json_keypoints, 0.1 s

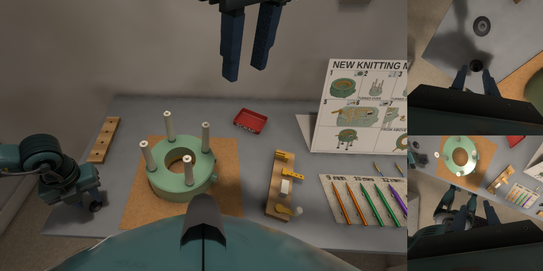R 340 -53 423, -2 -2 -100, 56 -83 1, 38. L 325 308 38, -2 1 -100, 45 -90 -1, 35. Base. Head 0 49. Camera 107 0 552, 66 0 -75, 0 -100 0
{"right": {"points": [342.9, -50.7, 543.0, 324.3, -29.1, 422.9, 356.5, -77.2, 423.2]}, "left": {"points": [326.4, 307.2, 158.1, 336.9, 283.3, 37.7, 312.2, 332.8, 38.4]}, "base": [0.0, 0.0, 0.000], "head": [-0.001, 0.854]}

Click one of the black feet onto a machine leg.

{"right": {"points": [343.1, -50.8, 543.1, 324.5, -29.1, 423.0, 356.6, -77.3, 423.3]}, "left": {"points": [327.4, 304.2, 142.1, 337.9, 280.3, 21.7, 313.2, 329.8, 22.4]}, "base": [0.0, 0.2, 0.000]}
